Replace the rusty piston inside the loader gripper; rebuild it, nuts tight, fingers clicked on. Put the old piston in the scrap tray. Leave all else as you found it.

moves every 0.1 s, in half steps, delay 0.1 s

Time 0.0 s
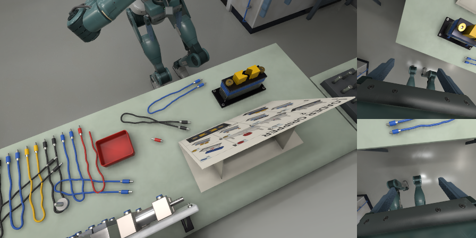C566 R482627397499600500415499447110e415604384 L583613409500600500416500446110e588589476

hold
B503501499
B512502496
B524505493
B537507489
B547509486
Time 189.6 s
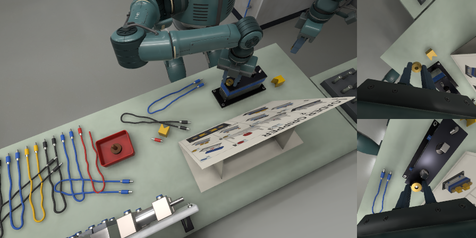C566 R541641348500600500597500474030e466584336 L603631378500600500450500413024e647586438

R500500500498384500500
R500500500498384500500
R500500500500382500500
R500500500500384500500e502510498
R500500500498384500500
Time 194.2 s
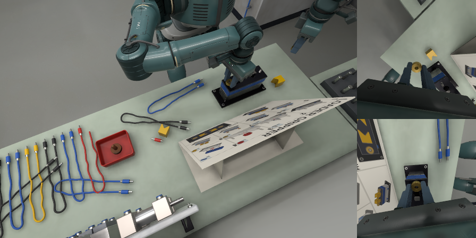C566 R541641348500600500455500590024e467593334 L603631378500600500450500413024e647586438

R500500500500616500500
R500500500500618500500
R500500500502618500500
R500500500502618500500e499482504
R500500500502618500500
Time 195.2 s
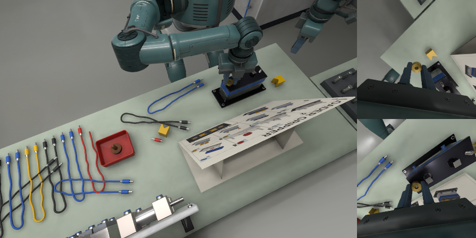C566 R541641348500600500600500494024e466586336 L603631378500600500450500413024e647586438

R500500500500616500500
R500500500502618500500
R500500500502610500514
R500500500500572500506
R500500502500520500500
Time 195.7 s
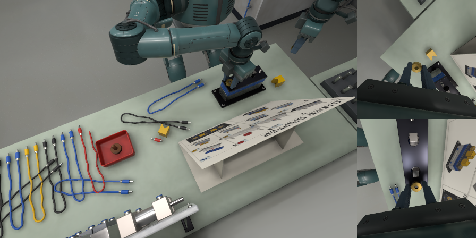C566 R541641348500600500549500413033e466581337 L603631378500600500450500413024e647586438

R500500502500458500500
R500500500500410500500
R500500498500388500500e501514496
R500500498498384500500
R500500500498384498500
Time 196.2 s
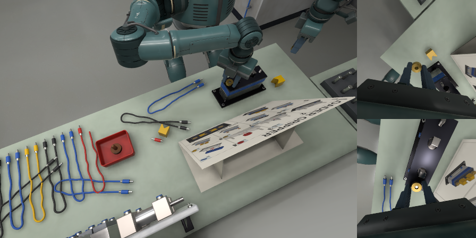C566 R541641348500600500589500454030e466583337 L603631378500600500450500413024e647586438

R500500500500382500500
R500500500500382500500
R500500500498384500500
R498500500498382500500e502510498
R500500500498382500500
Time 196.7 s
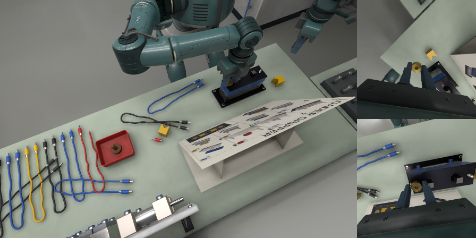C566 R541641348500600500584500554030e466588335 L603631378500600500450500413024e647586438

R500500500500384500500
R500502500500384500500
R500500500500382500500
R500500500498382498500
R500500500498384498500e498508498
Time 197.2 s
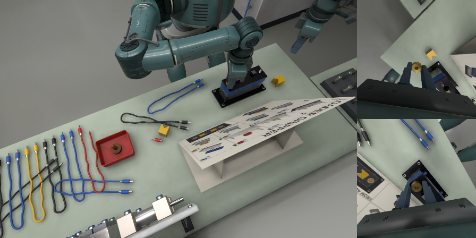C566 R541641348500600500495500600030e467592334 L603631378500600500450500413024e647586438

R500500500500384500500
R500500500500384502500
R500500500498382500500
R500500500498382500500
R500500500500384500500
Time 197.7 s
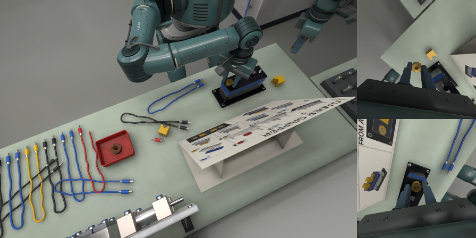C566 R541641348500600500411500546030e467595334 L603631378500600500450500413024e647586438

R500500500500384500500e502506500
R500500500498384500500
R500500500498382500500
R500500500500382500500
R500500498500382500500
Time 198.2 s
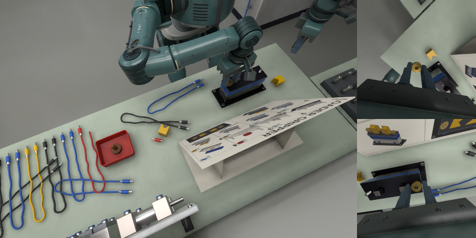C566 R541641348500600500416500446030e468597334 L603631378500600500450500413024e647586438

R500500498498384500500e502504500
R500500500498382500500
R500500500498390500500
R500502500500430500500
R500500500500472500500
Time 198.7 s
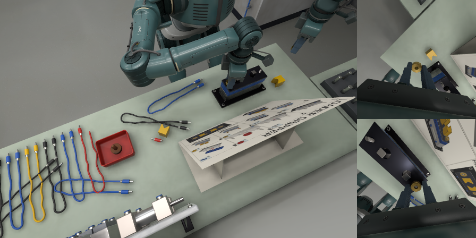C566 R541641348500600500499500400030e468599333 L603631378500600500450500413024e647585438

hold
R500500500500500500470
hold
hold
hold
